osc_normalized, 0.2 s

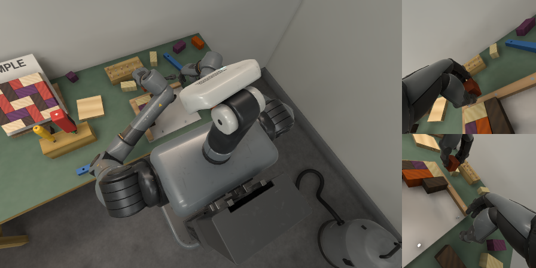R 483 -175 89, -5 -2 -100, 91 40 -5, 47, tips 17 15 124, 26 78 125, 6 78 125, -13 41 67. L 551 12 111, 15 2 -99, -98 -13 -15, 32, tips 16 -23 123, 26 -72 125, 6 -72 124, -13 -42 57. Base. Camera -43 147 905, 30 -28 -91, -49 -87 10

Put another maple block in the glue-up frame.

[-0.057, -0.298, 0.001, 0.004, -0.009, 0.150, 0.21, 0.000, 0.024, -0.003, -0.001, -0.013, 0.000, 0.000, -0.006, -0.003, 0.000, -0.001, -0.007, -0.186, -0.206, -0.032, 0.002, -0.068, -0.110, 0.63, 0.000, 0.000, 0.000, 0.000, 0.000, 0.000, 0.000, 0.000, 0.000, 0.000, 0.000, 0.000, 0.000, 0.000, 0.000]
